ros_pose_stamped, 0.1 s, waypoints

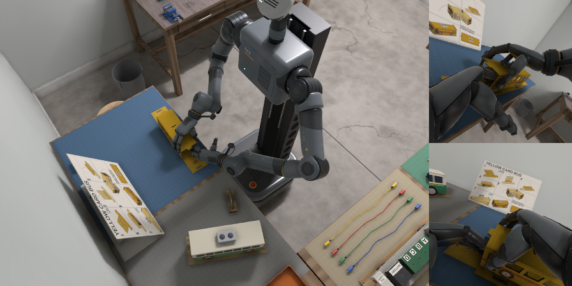R 486 -29 64, 26 35 -90, 96 -1 28, 83, tips 18 -3 124, 28 97 124, 6 95 125, -14 43 57. L 406 -7 42, -34 -86 -38, -93 37 -2, 96, tips 17 13 122, 29 -106 123, 6 -107 125, -18 -107 121. Base. Camera 815 711 1430, -28 -43 -86, -82 57 -2
right_pose: {position: {x: 0.4856, y: -0.0288, z: 0.0640}, orientation: {x: -0.675, y: -0.703, z: -0.224, w: 0.027}}
right_gripper: {position: 0.0826}
right_thumb: {thumb_x: 0.0179, thumb_y: -0.0028, thumb_z: 0.1245}
right_index: {index_x: 0.0282, index_y: 0.0974, index_z: 0.1241}
right_middle: {middle_x: 0.0056, middle_y: 0.0951, middle_z: 0.1246}
right_ring: {ring_x: -0.0136, ring_y: 0.0429, ring_z: 0.0565}
left_pose: {position: {x: 0.4062, y: -0.0074, z: 0.0419}, orientation: {x: 0.460, y: -0.692, z: 0.319, w: 0.456}}
left_gripper: {position: 0.0960}
left_thumb: {thumb_x: 0.0169, thumb_y: 0.0130, thumb_z: 0.1218}
left_index: {index_x: 0.0291, index_y: -0.1064, index_z: 0.1233}
left_middle: {middle_x: 0.0056, middle_y: -0.1069, middle_z: 0.1246}
left_ring: {ring_x: -0.0180, ring_y: -0.1071, ring_z: 0.1211}
base: {forward: 0.0000, left: 0.0000, turn_left: 0.000}

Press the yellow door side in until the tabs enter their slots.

right_pose: {position: {x: 0.4857, y: -0.0306, z: 0.0545}, orientation: {x: -0.679, y: -0.699, z: -0.218, w: 0.049}}
right_gripper: {position: 0.0696}
right_thumb: {thumb_x: 0.0185, thumb_y: 0.0047, thumb_z: 0.1259}
right_index: {index_x: 0.0272, index_y: 0.0882, index_z: 0.1253}
right_middle: {middle_x: 0.0056, middle_y: 0.0923, middle_z: 0.1246}
right_ring: {ring_x: -0.0134, ring_y: 0.0429, ring_z: 0.0569}
left_pose: {position: {x: 0.4065, y: -0.0073, z: 0.0358}, orientation: {x: 0.468, y: -0.688, z: 0.309, w: 0.461}}
left_thumb: {thumb_x: 0.0168, thumb_y: 0.0126, thumb_z: 0.1220}
left_index: {index_x: 0.0292, index_y: -0.1067, index_z: 0.1228}
left_ring: {ring_x: -0.0180, ring_y: -0.1063, ring_z: 0.1215}
base: {forward: 0.0000, left: 0.0000, turn_left: 0.001}
